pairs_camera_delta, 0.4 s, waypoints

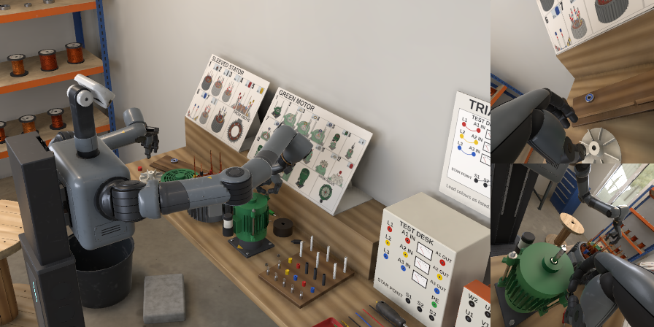R 74 101 2117, 0 87 49, -90 -21 37, 0, tips 16 35 108, 25 55 109, 6 45 63, -13 42 56. L -386 -46 2523, 0 88 48, -22 46 -86, 36, tips 17 -20 123, 26 -73 125, 6 -73 125, -13 -40 67. Base. Camera 1292, 0 -88 -48

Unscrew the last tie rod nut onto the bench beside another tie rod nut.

R: position x=-2 y=+1 z=+0 rotation rx=-0.3 ry=-27.5 rz=-15.0 thumb thumb_x=+1 thumb_y=+8 thumb_z=-3 index index_x=-1 index_y=-7 index_z=-4 middle middle_x=+0 middle_y=+0 middle_z=+0 ring ring_x=+0 ring_y=+0 ring_z=+0 | L: position x=+0 y=+0 z=+1 rotation rx=-0.1 ry=+0.0 rz=+0.1 grip=-1 thumb thumb_x=+0 thumb_y=+0 thumb_z=+0 index index_x=+0 index_y=+1 index_z=+0 middle middle_x=+0 middle_y=+0 middle_z=+0 ring ring_x=+0 ring_y=+0 ring_z=+0 | base forward=+0 left=+0 turn_left=+0.0
